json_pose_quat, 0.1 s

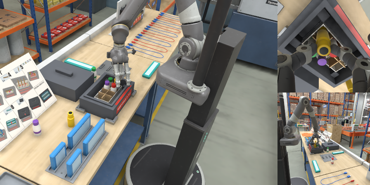R 391 168 154, -4 2 -100, -85 53 5, 22, tips 0 -24 175, 30 95 176, 0 22 177, -30 98 175. Base. Camera -308 1117 965, 39 -69 -61, -81 -57 12
{"arm": {"position": [0.391, 0.168, 0.154], "rotation": [0.011, 0.485, -0.874, -0.020], "gripper": 0.022, "thumb": [0.000, -0.024, 0.175], "index": [0.030, 0.095, 0.176], "middle": [0.000, 0.022, 0.177], "ring": [-0.030, 0.098, 0.175]}, "base": [0.000, 0.000, 0.000]}

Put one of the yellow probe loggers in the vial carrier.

{"arm": {"position": [0.391, 0.168, 0.149], "rotation": [0.010, 0.485, -0.874, -0.020], "gripper": 0.008, "thumb": [0.000, -0.016, 0.173], "middle": [0.000, 0.009, 0.173], "ring": [-0.030, 0.099, 0.175]}}
